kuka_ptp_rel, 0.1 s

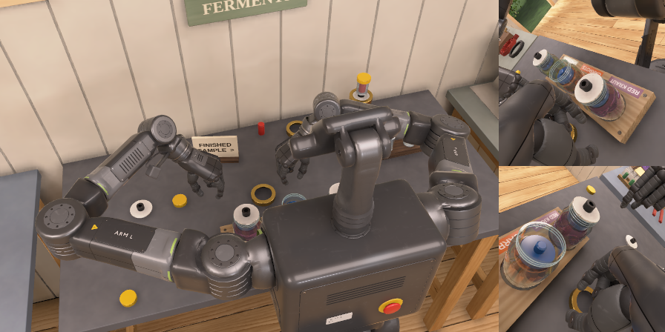R joints 71 32 -70 104 97 -72 -37, 378 -14 128, -3 0 -100, -24 97 1, 16, tips 15 25 125, 15 69 126, 7 44 74, -10 40 66, -21 39 59. L joints 95 65 -92 110 127 -78 -73, 346 220 178, -1 -1 -100, 42 91 -1, 18, tips 15 -24 125, 16 -70 126, 6 -43 74, -10 -40 66, -21 -39 60. Torso joints 304. Base. Camera -426 250 1134, 65 -12 -75, -23 -97 -5

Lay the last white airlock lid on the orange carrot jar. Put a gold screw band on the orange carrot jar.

R: PTP_REL {A1 -0.47, A2 -2.59, A3 -0.92, A4 -3.34, A5 -2.19, A6 1.71, A7 1.43}
R: GRIP(16.9)
L: PTP_REL {A1 -0.36, A2 0.43, A3 -0.40, A4 -4.58, A5 0.39, A6 -1.29, A7 -3.31}
L: GRIP(18.2)
SET_torso({t1 -1.5})
